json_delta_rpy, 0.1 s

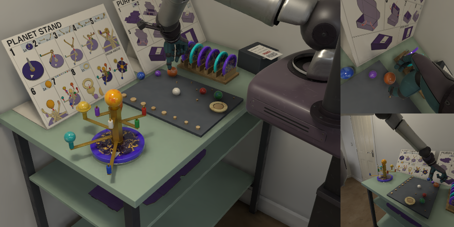R 676 -119 72, 0 1 -100, 50 -87 -1, 50, tips 15 14 124, 23 79 125, 6 79 125, -10 40 66, -21 39 59. Base. Camera -308 833 764, 60 -57 -56, -69 -72 0

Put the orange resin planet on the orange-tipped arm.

{}
